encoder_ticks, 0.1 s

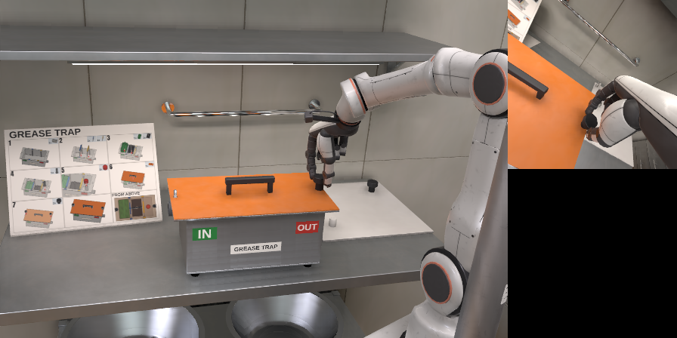R joints 13 -8 120 -20 36 8, 571 -119 224, 1 0 -100, 92 -38 1, 14, tips 8 41 177, 32 88 178, 9 64 99, -14 59 88, -31 57 79. Torso joints 518. Base. Camera -352 786 761, 74 -55 -38, -58 -81 5
2196,1962,3413,1815,2457,2141,14,8,41,177,32,88,178,9,64,99,-14,59,88,-31,57,79,518,0,0,2048

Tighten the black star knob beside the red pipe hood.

2195,1962,3411,1813,2459,2142,2,23,51,174,24,81,175,9,64,99,-14,59,88,-30,57,80,518,0,0,2048
